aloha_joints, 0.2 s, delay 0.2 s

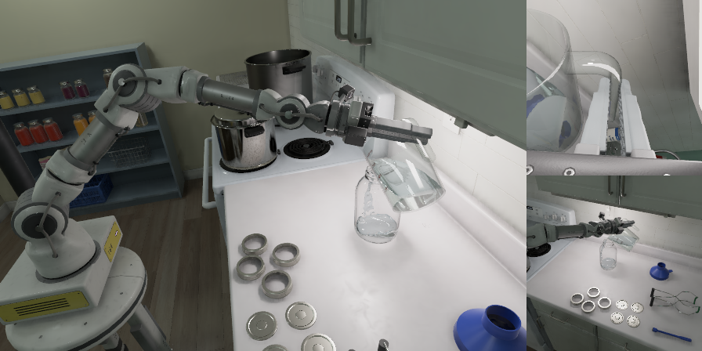R joints -18 47 -45 71 20 -3 130, 821 -161 338, 89 -41 -21, -3 -50 86, 10. Torso joints 321. Camera 488 -666 613, 6 86 -51, 98 -14 -12
[-0.321, 0.824, -0.787, 1.231, 0.350, -0.056, 2.273, 0.12, 0.321]

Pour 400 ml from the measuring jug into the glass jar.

[-0.350, 0.832, -0.827, 1.238, 0.359, -0.066, 2.271, 0.00, 0.322]
